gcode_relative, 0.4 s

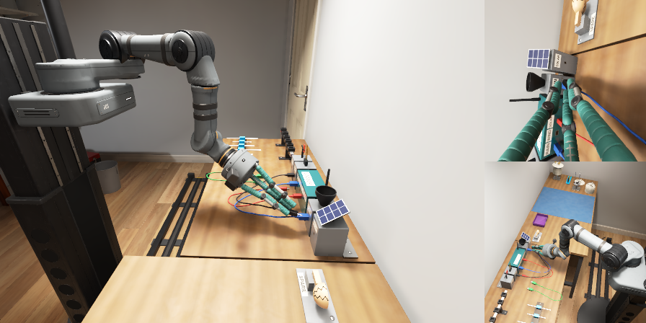R 676 -148 80, 79 -37 -50, -58 -71 -40, 15. Base. Camera 577 -666 457, -4 90 -42, 100 5 -1

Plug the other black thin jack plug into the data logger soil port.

G91 G1 X-3.6 Y46.6 Z4.2 A0.2 B-0.1 C16.0 S0.0
